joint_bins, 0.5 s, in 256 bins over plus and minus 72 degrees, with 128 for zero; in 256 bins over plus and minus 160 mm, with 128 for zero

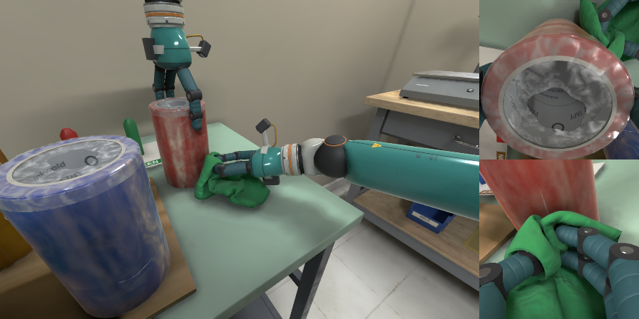R joints 47 29 -48 70 -56 30 -157, 560 34 40, 34 90 -27, 88 -40 -24, 0, tips 0 -10 144, 12 5 145, -12 5 145. L joints 100 34 -90 57 -76 80 -97, 586 102 146, 0 -1 -100, -76 -65 0, 98, tips 0 57 146, 12 -56 147, -12 -58 147. Torso joints 483. Base. Head -2 30. Camera 198 -3 264, 87 -3 -50, -3 -100 0

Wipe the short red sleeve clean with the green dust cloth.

126 126 130 125 128 130 125 0 128 128 128 128 128 128 128 128 128 131 127 121 127 134 124 226 167 128 128 128 128 128 128 128 128 128 129 128 128 128 128 128
